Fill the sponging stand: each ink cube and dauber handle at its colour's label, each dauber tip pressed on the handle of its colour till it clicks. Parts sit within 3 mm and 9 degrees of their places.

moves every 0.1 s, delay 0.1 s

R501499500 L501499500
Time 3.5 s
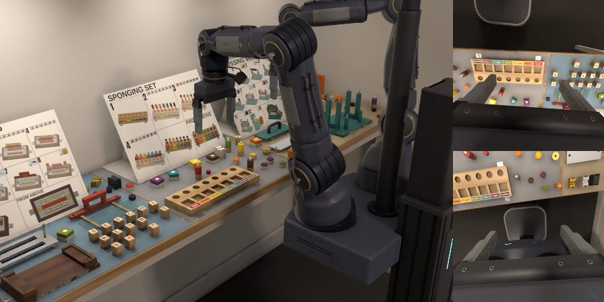C523 R547636679500600500570500572110e625568674 L494642624500600500430500428110e535569559

B504498501
B513491502
B525483504
B536475506
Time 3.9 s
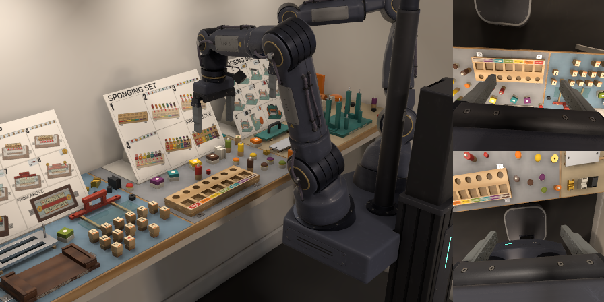C523 R546635682500600500569500572110e624568677 L493642627500600500431500428110e534569562

B544470507
B549466508
B550466509
B547469508
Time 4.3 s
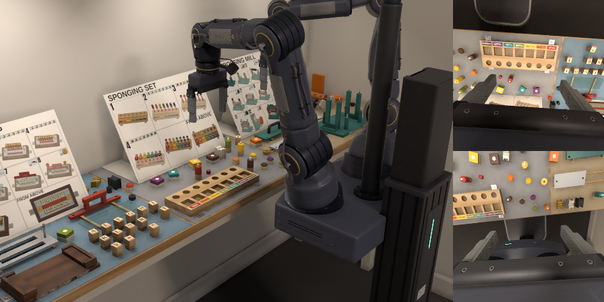C523 R540636704500600500568500573110e618568698 L487642648500600500432500427110e531569581

B540473507
B531478505
L502499497 B520486503
hold
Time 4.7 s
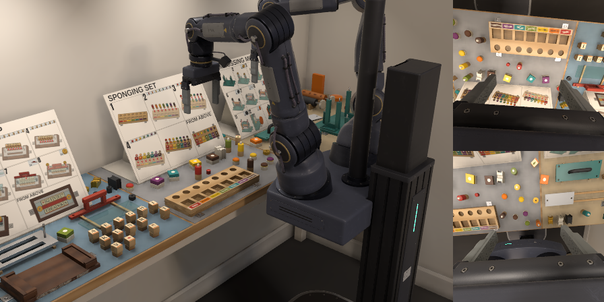C523 R534636722500600500567500575110e612568718 L483642664500600500434500425110e528569599

hold
hold
R500500500
hold
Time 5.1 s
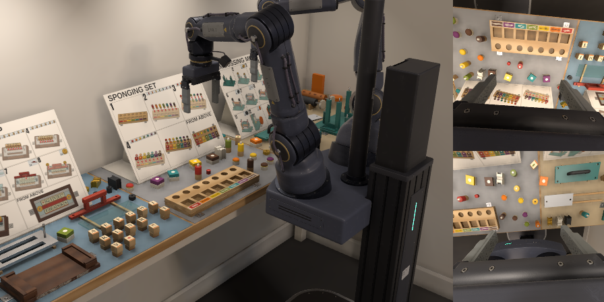C523 R534635721500600500566500575110e612568721 L483642664500600500434500425110e527569601

hold
hold
R511499509500503500460 L508499510500501500460
R521500520501506501460 L514499524500501500460
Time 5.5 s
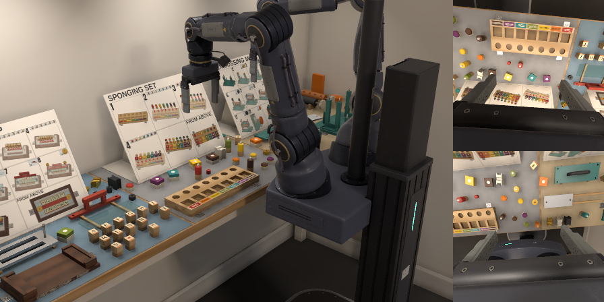C523 R534636722500600500567500575110e612568721 L483642665500600500434500425110e527569602

R532500532501508501460 L522499537500502500460
R537499537501510501500 L527500544500502500460
R541499540502511501460 L529500548500503500460
R542499541502511501460 L529500549500503500461
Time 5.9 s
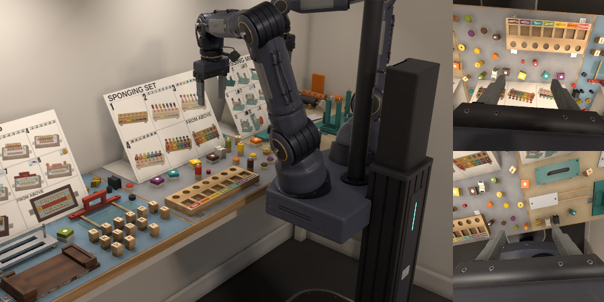C523 R547636736499600501576500565073e622568721 L492642681500600500432500427071e522569609

R541499540502511501460 L528499547501502500500
R540499540502511501500 L528499547501502500500
R541499541502511501500 L529499548501503500500
R540499541502511501500 L528500548
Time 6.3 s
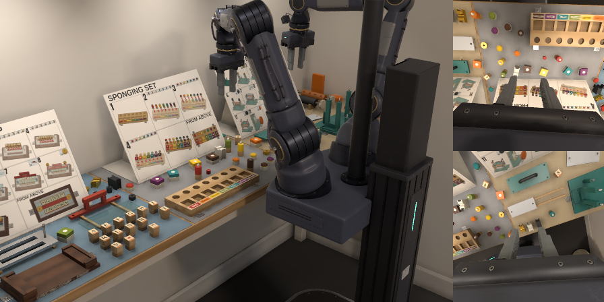C523 R564636753497600504585500552030e635569717 L503642702500600500429500430040e517570624

R540499540502512500500 L528500547500502500500
R541499541502512500500 L528502548500503500500
R541499541502511500500 L528507547501503500500
R541499540503511501500 L527513545501503500500
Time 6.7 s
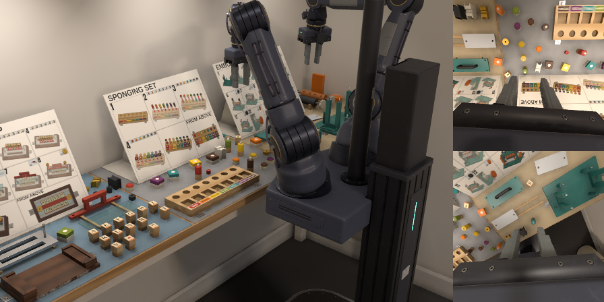C523 R581635771497600507593500537030e640570714 L515642722500600499426499433040e517573643

R541499540503511500500 L524522541501503500500
R541499540503511500500 L521531537
R539499539502511500500 L517540530501502500500
R540499539502511500500 L514546524501503500500
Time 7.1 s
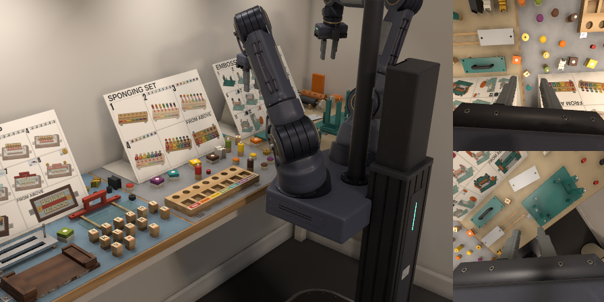C523 R598635789497599510598500522030e639569714 L525653740500600499424500435040e519580661

R541499540503511500500 L511551517501503500500
R541499541503512500500 L508553512501502500500
R541498541503512500500 L505554508501502500500
R539499539502511500500 L503550505501503500500
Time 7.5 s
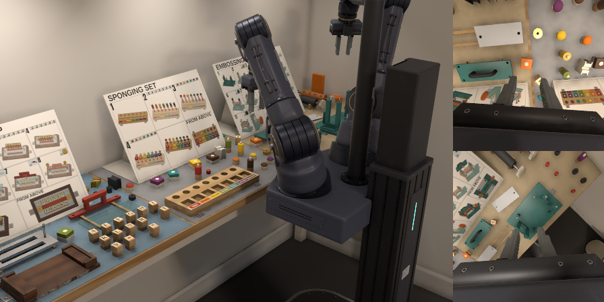C523 R615635807499599513600500505030e632569720 L529675747500600500422500438040e521588673

R540499539502511500500 L502541501
R541499540503511499500 L501531499500501500500
R541500540503511499500 L500516499
R541504540503511499500
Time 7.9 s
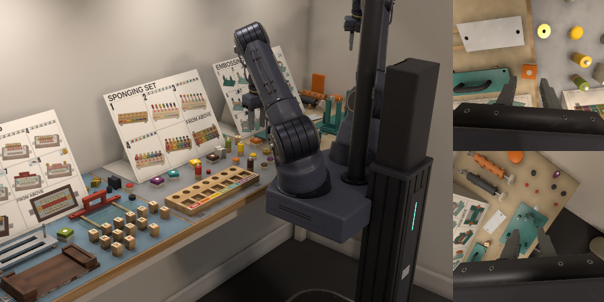C523 R632635824502599516599500489030e623573734 L530691748500600500420500440040e520595680

R539512538503511500500
R538520535503512499500 L500499498
R533530531503512499500
R528539527503511499500
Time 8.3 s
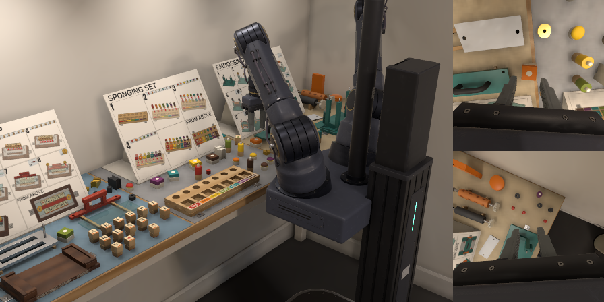C523 R648642840506598518596500473030e622586752 L530692748500600500420500440040e520595680

R522546521503511499500
R516549516503511499500
R512552511503512499500
R509554508502512499500
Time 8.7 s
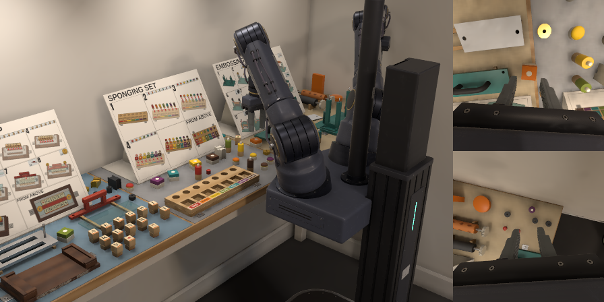C523 R657662849510597520591500458030e624597763 L530692748500600500420500440040e520595680

R506555505502511499500e493522516
R504553503502510499500
R502544500502509499500
R501531499502507499500
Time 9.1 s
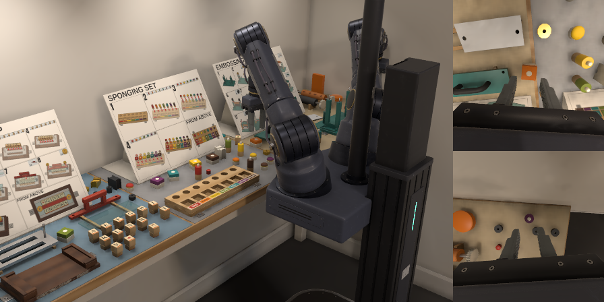C523 R660685851514597520583500444030e622606769 L530692748500600500420500440040e520595680

R500516499
hold
hold
hold
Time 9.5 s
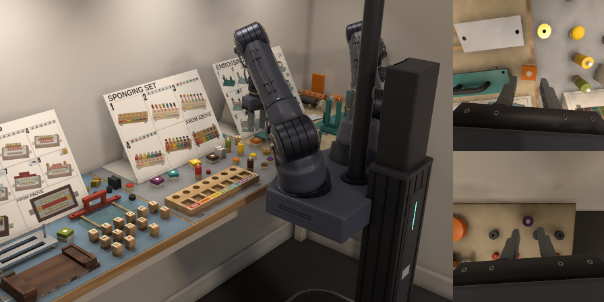C523 R660691852516597521580500440030e621609771 L530692748500600500420500440040e520595680

hold
R500498498
R500497498 L500499498
R500497498
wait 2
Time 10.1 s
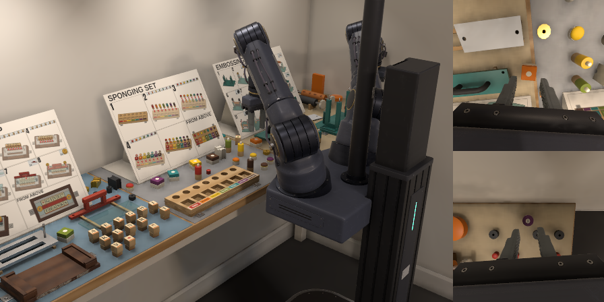C523 R660691851516597521580500441030e621609770 L530692748500600500420500440040e520595680

R503499502500496500500 L500508499500501500500e496506503
R506499506500492500500 L499517499
R507502508500490501500 L499522498
R506506507500489501500 L500522499
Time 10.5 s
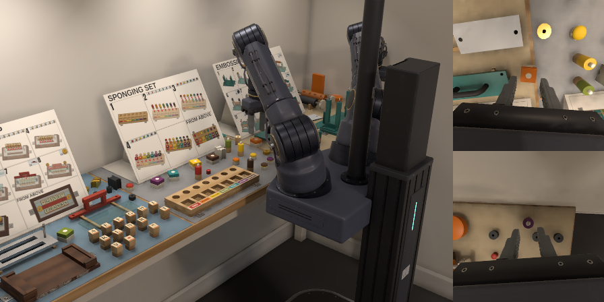C523 R661691853515597522584500445030e623610771 L529695748500600500420500441040e519597681

R505512504500492500500 L501519499
R503517502500496500500 L500514499501500500460
R501517500 L500507498
R500513500
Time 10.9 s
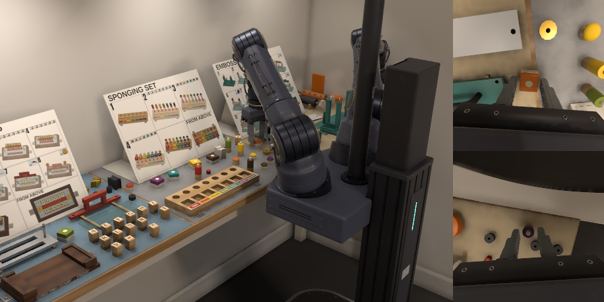C523 R663696855511597522589500455030e626615773 L529703748500600500420500441040e519601684

R500507499
hold
hold
R500498498500500500470
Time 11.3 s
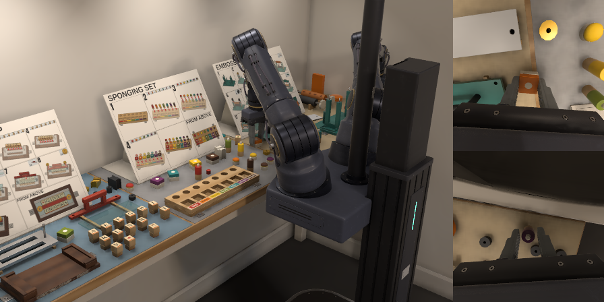C523 R663700856511597523589500455030e627618774 L529704748500600500420500441031e519601684

hold
hold
hold
hold
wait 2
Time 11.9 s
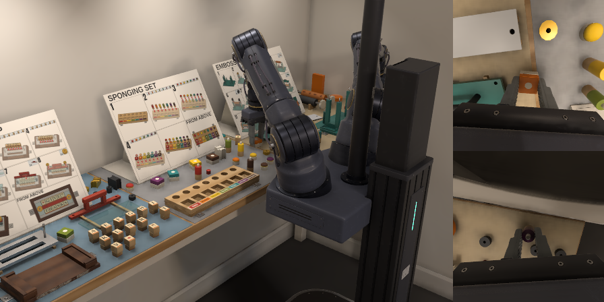C523 R663700856511597522589500455021e627617774 L529704748500600500420500441031e519601684

hold
R500489499 L500490499
R500479499 L500479499
R500466498 L500467498
R499458498 L498461494
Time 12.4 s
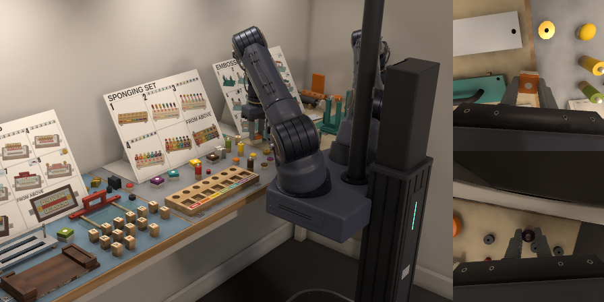C523 R663694856511597523589500455021e627616773 L529698748500600500420500441031e519599682

R498450496 L493461481500501500500
R494446492 L486465466500503500500
R486449483500499500500 L481474455500509500500
R477457474500497500500 L478484450499516500500
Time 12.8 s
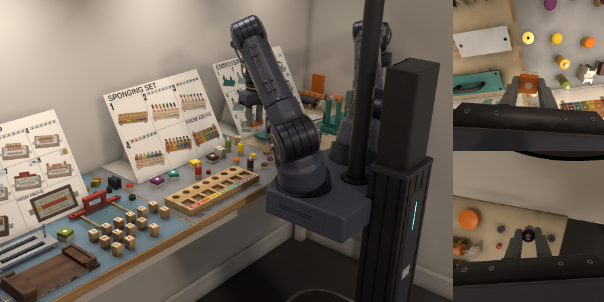C523 R661674854511597523589500455021e626607769 L525683739500600501418500443031e517589672

R469468466500491500500 L477492447499519500500
R464478461500485500500 L478495447499519500500e481487456
R461486457500482500500 L477497446500520500500e483489454
R461492457499482500500 L478499448500519500500
